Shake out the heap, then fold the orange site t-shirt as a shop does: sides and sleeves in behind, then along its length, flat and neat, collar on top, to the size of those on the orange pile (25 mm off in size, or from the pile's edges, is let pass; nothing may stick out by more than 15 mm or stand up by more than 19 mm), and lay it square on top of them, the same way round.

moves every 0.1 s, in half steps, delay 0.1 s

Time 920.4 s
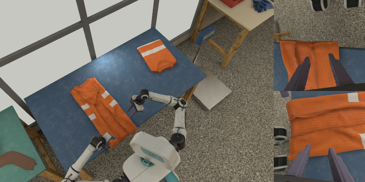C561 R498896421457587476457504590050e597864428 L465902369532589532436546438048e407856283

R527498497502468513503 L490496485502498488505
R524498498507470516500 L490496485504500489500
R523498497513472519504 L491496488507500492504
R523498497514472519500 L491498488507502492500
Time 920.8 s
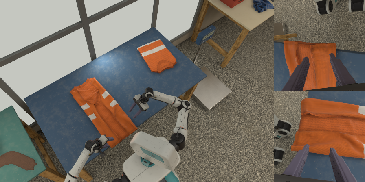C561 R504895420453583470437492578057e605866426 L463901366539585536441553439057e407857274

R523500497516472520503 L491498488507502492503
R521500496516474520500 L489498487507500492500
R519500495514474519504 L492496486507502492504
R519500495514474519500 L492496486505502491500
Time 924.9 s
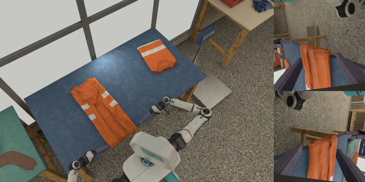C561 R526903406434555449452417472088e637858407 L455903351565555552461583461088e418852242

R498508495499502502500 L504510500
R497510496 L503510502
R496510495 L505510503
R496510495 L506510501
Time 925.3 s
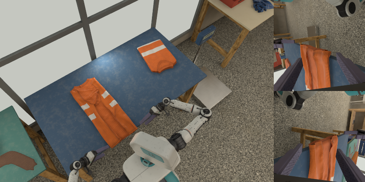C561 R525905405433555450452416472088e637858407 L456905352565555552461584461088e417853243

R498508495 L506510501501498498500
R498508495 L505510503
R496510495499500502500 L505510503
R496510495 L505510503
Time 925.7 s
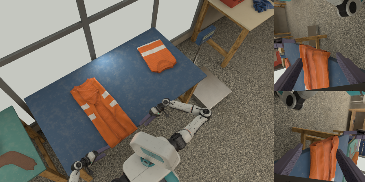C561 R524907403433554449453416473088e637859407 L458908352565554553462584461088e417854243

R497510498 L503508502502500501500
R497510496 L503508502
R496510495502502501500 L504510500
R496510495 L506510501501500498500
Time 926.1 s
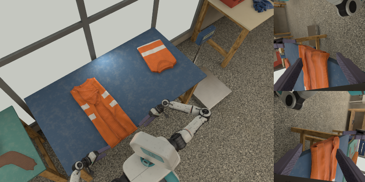C561 R523910403432554450453416473088e637860407 L459910352565554554462584462088e417854244

R497510496499500502500 L505510503
R497510498 L503510504
R497510498 L503510502
R495510497500502500500 L503510502502498501500
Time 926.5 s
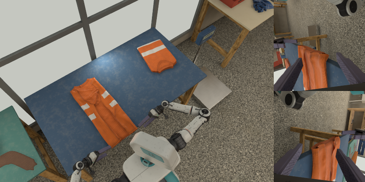C561 R523912402432553450454415473088e637861407 L460912353566553554463585462088e417855244

R495510497 L503510502
R497510498 L503510502
R496510500 L503510502501500498500
R497510498501502503500 L503510504
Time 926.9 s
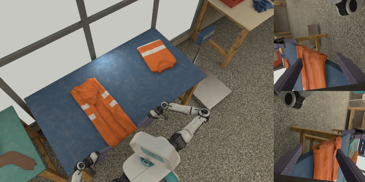C561 R522914401431553450454415474088e636863407 L460914353565552555463585463088e417856245

R497510498 L503510504500498500500
R497510498 L503510504
R496510500 L503512504
R496510500500502500500 L502512505503498499500
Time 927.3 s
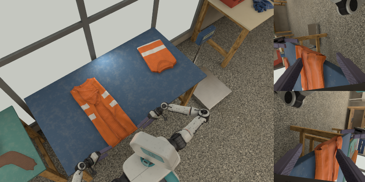C561 R521916401430552451455415474088e636864407 L461916354565552556463585463088e416857246

R495510497499502502500 L500510504
R496510495 L501510503
R497510498 L503510504
R496510500500502500500 L502510505500498500500
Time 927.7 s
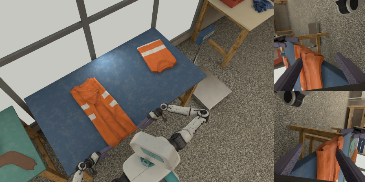C561 R520918401429551451455414475088e635866407 L461919355565551557464586464088e416858246

R494510499 L502508505501498498500
R495508497 L503508506
R495508497499502502500 L502508508
R495510497 L503510506502498501500
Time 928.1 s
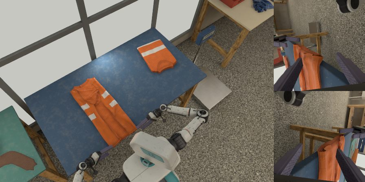C561 R519920400429551452455414475088e635867407 L462921357564550558465586464088e416860248

R493508496e495502504 L503508506
R490506497 L503506506
R490504497 L505504507
R491506495 L507504508
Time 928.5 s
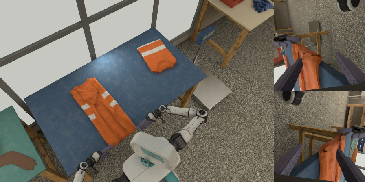C561 R517922399428550452456414476088e634868408 L463922358564550559465586464088e415861249

R491504495 L507504508
R491504495 L507504508
R491504495501502503500 L505504507
R491504495 L507504508
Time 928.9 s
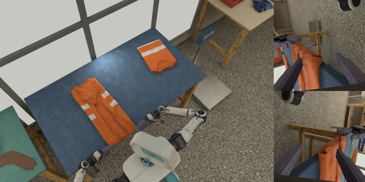C561 R515923398428550453456414476088e633870408 L464923360564550558465586464088e415863250

R491504495500500500500 L507504508
R490502494 L507502508501500498500
R489500496 L507502508
R489502496 L507502508
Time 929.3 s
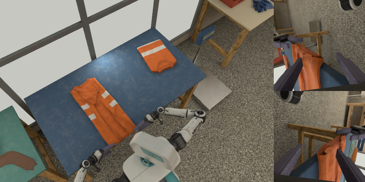C561 R513923397428550452456413476088e631872408 L466924362564549559466587464088e414864252

R491502495 L507502508
R491502495 L507502508
R490502494 L507502508
R490502494 L507502508
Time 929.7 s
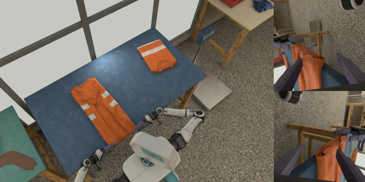C561 R510924396428550453456414476088e630874409 L467924364564549559466587464088e414866254

R491502495 L509502508
R491502495 L509502508
R490500494 L508500507
R490500494 L507500508
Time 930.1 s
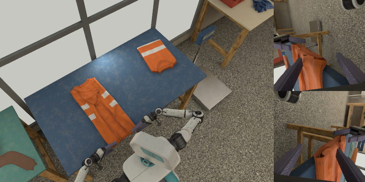C561 R508924395428550452456413476088e629876409 L469924365564549559466587464088e413867256

R491502495 L509500508
R492502493 L509502508
R491500492 L508502507
R491500492 L508500507
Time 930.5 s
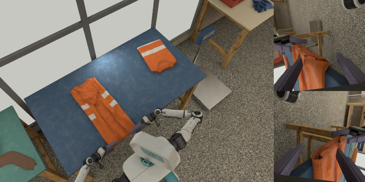C561 R506925393428550453456413476088e627877410 L471925367564549559466587464088e413868258

R492502493 L508500507
R491502495 L509500508
R490500494 L509500508
R491500492 L509500508
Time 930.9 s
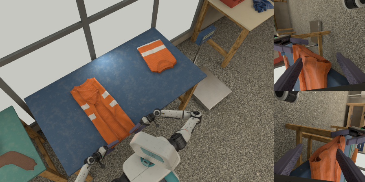C561 R504925392428550453456414476088e626879410 L473925369564549559466587464088e413869259

R492500493 L508502507
hold
hold
R500500500500500500491 L500500500500500500491
R500498500 L497496501
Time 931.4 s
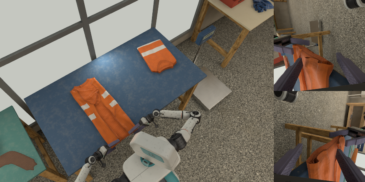C561 R503925391428550453456414476088e625879410 L474925370564549559466587464088e413870260

R500494500 L497492501499498502500
R501490503502500501500 L497490501497498501487
R503488504 L498490499
R501488503500500500494 L497490498
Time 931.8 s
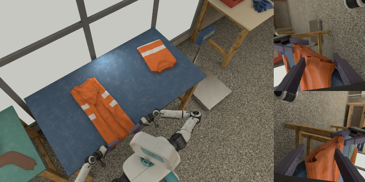C561 R503923392427550453456414475079e626878411 L474923370563550559466586463072e412868260

R502490501500500500487 L497488498500500500493
R502490501 L498488499
R503488504500500500492 L498488499500500500493
R503488504 L497490498
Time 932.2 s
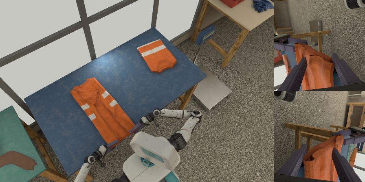C561 R504921392427550453456414475058e626877411 L473920369563551559466586463059e412867259

R503490502500500500494 L497490498500500500494
R502490501 L498488499
R502488501500500500495 L497488496500500500495
R503488502 L497490496
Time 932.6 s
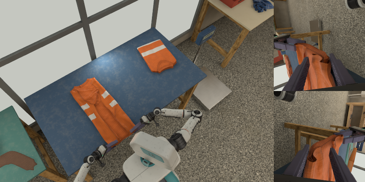C561 R504918393427550453456414475047e627876411 L472918369563551559466586463048e412866258

R503490502 L497490498500500500497
R503492502 L498490499
R502492501 L498492499
R501492503 L498492499
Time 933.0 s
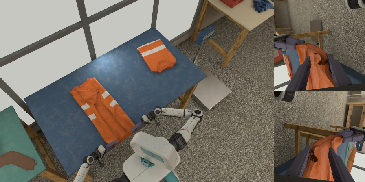C561 R505916393427550453456414475047e627875411 L472916368563551559466586463045e412865257

R501492503500500500497 L498492499
R500492504 L496492503
R497494505 L494496506
R494498506 L493498508
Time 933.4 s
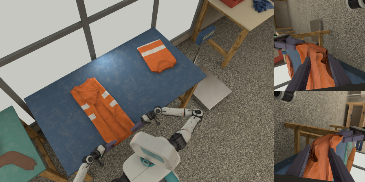C561 R505914394427550453456414475047e627874411 L471915369563551559465586463045e412864258

R493500508 L496500507
R494500506 L497500505
hold
hold
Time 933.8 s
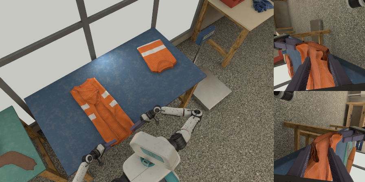C561 R504914395427550453456414475044e626875412 L470914370563551559466586463045e412865258

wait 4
R499500502496502500500 L499500502499498497500
R497500505491504500500 L497500501497496494500
R495500509489506499500 L496500503496494491500
R495500509490506497500 L496500503497494489500
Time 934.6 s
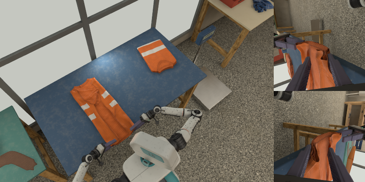C561 R503914396427549452455413480044e626876412 L470914370564550559469587461045e412865258

R493500508488506498500 L498498503497494489500
R493500508488506498500 L498498503495494488500
R495500509488506498500 L496500503494494490500
R495498509489506499500 L496500503494494490500
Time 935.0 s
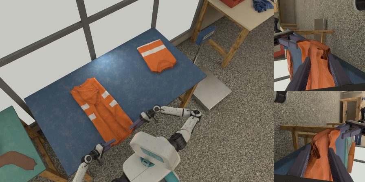C561 R502914397425546452453412490044e625877412 L469914371565546561479588457045e412866258

R496500507490506497500 L498498503496496491500
R497500505492504498500 L499498502497496494500
R498500503496502500500
L500500500501500498500
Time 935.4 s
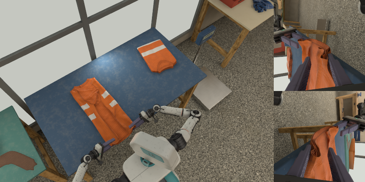C561 R501914399424543451451413498044e624878412 L469914371565544561485587453045e413866258

R500500500
L500502500500500500500
R500500500
hold
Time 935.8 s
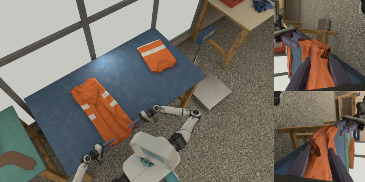C561 R501914399424543451452413498044e624878412 L469914371566544562485587454045e413866258

hold
R499500502492506493500 L499498502492496493497
R496498503485510487490 L495498504483490486490
R497500505481510485500 L495500504480488482500
R497502505480512487481 L496502503482488483484
